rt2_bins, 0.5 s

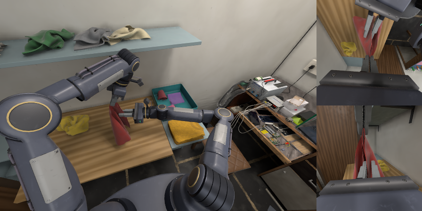R 493 60 1074, 24 97 1, 97 -24 5, 12. L 485 80 1170, -1 50 -87, -100 -1 0, 2. Base. Camera 50 -23 1571, 65 -19 -73, -28 -96 0

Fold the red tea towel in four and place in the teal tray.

0 128 119 128 128 128 128 228 128 128 128 128 128 128 250 128 128 128
